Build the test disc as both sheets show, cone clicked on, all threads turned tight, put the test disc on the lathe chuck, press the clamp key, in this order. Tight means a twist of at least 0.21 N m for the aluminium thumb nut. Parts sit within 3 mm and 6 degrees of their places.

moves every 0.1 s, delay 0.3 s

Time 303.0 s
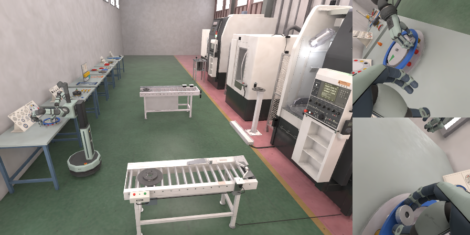C524 R019852984500600501449501414034t513516604i520563606m505563605r492534555e025761999 L010835921500600500512500401035t512484604i520437605m505437605r492466555e066758864

R501499501500443500500
R502499501500443499500e484491456
R502499500500442499500
R503499500500442500500
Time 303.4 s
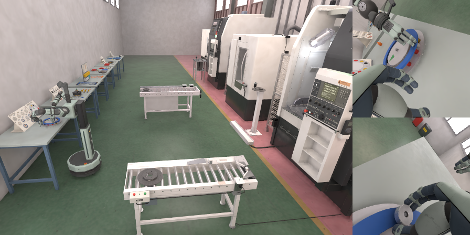C524 R019852984500600500521500402034t513516604i520563606m505563605r492534555e026762999 L010835921500600500512500401035t512484604i520437605m505437605r492466555e066758864

R503499500500443500500
R502499500500448500500
R502499500501457500500e514485432
R501500501501470500500
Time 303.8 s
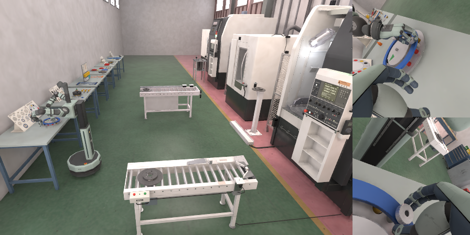C524 R019852984500600500589500454034t513516604i520563606m505563605r492534555e020756999 L010835921500600500512500401035t512484604i520437605m505437605r492466555e066758864

R501500502500486500500
hold
hold
hold
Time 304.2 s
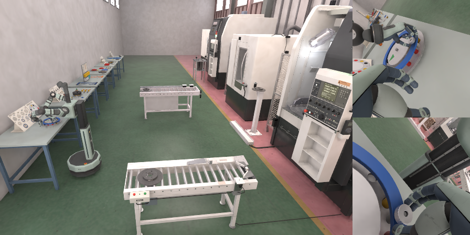C524 R019852984500600501599500517034t513516604i520563606m505563605r492534555e025750999 L010835920500600500512500401035t512484604i520437605m505437605r492466555e066758864

R502500500500501500500t500502500i500496500m500497500e501501496
R502500500500502500500t500506500i500494500m500494500e502500496
R501500501500502500500t500509500i500494500m500495500e501500498
Rt499504500i500494500m500495500
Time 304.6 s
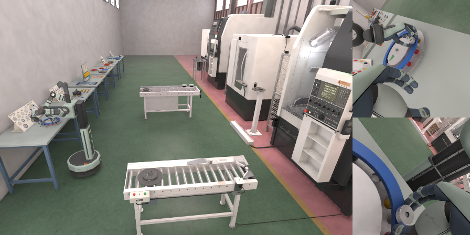C524 R019852984500600500598500519034t513516604i520563606m505563605r492534555e026749999 L010835921500600500512500401035t512484604i520437605m505437605r492466555e066758864

R500500501500501500500t500498500i500499499
R501500501500503500500t501507498i499494498m500496498
R500499501500512501500t502517495i498490497m500493497r500500498
R500499501500524501500t502524493i498487497m499490496
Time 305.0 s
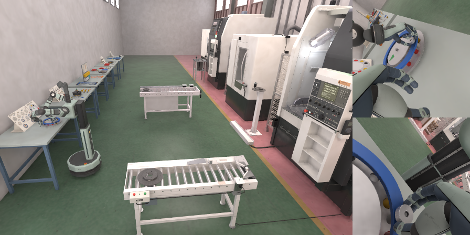C524 R019852984500600500598500518025t513520605i521559606m505558605r492534555e026749999 L010835921500600500512500401035t512484604i520437605m505437605r492466555e066758864

R500499501499538500500r500500497
R501499502499550500500i498487496
R501500502500555500500t503521493r500500498
R501500501500556500500r500500498
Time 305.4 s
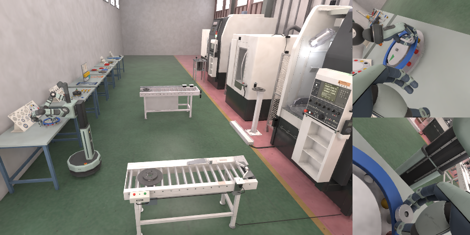C524 R019852984500600501600500498023t513522604i520558605m505557605r492534554e024750999 L010835920500600500512500401035t512484604i520437605m505437605r492466555e066758864

R501500500500557501500r500500498
R501500500500557501500e512510548
R501500500500557500500r500500498
R501500500499556500500
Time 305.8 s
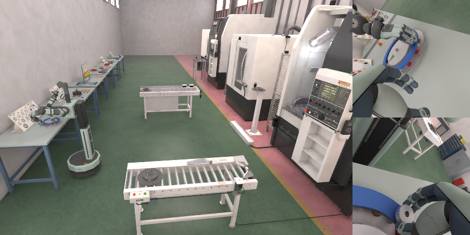C524 R019852984500600500569500427022t512522604i520557605m504556605r492534551e022754999 L010835921500600500512500401035t512484604i520437605m505437605r492466555e066758864

R501500500500553501500
R501500499500549500500r500501498
R501500499500542500500
R501500499500535501500e492484456
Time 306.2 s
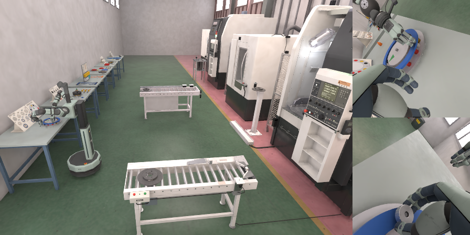C524 R019852984500600500489500401022t512521604i520557605m504556605r492534549e027757999 L010835921500600500512500401035t512484604i520437605m505437605r492466555e066758864

R501501499501530501500
R501501499501529500500t505522493i498488497r500501499
R501500499501529500500
R501500499501529501500
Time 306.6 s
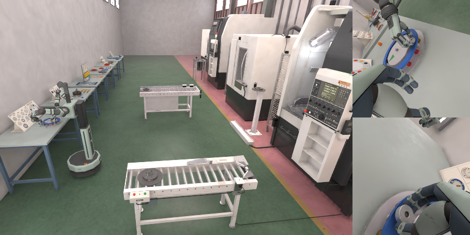C524 R019852985500600500431500427022t511521604i520557605m504556605r492535547e025752999 L010835921500600500512500401035t512484604i520437605m505437605r492466555e066758864

R500500499501529501500e517494431
R500500499500530501500e513503448
R500501499500538501500e506512459
R500500499501549501500e506515464
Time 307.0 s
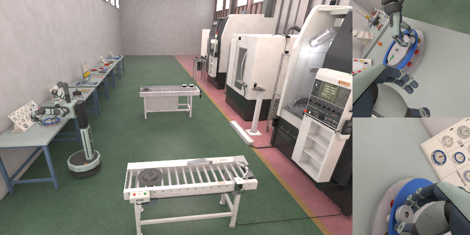C524 R019852984501600500407501463023t512521604i520557605m504556605r492536546e029742999 L010835921500600500512500401035t512484604i520437605m505437605r492466555e066758864

R500500499501556501500
R500500499500558501500
R500500500500558500500
R500500500500558500500
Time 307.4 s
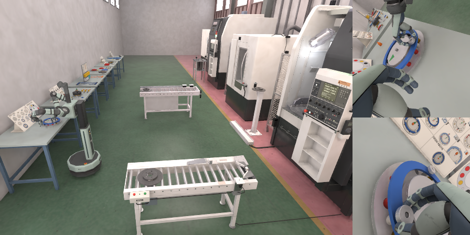C524 R019852984501600500402501519023t511521604i520556605m504556605r492536546e033746999 L010835921500600500512500401035t512484604i520437605m505437605r492466555e066758864

R501500500501558500500
R501500500500558499500e493514497
R501500500500558499500e493510501
R501500500500557500500e489511508
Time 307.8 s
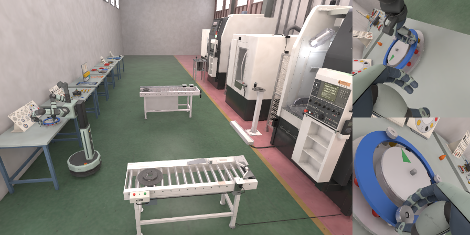C524 R019852984500600499451500587023t511521604i520556605m504556605r492536546e033751994 L010835921500600500512500401035t512484604i520437605m505437605r492466555e066758864

R501500500500550500500
R500499500500541499500
R500499500500526499500
hold
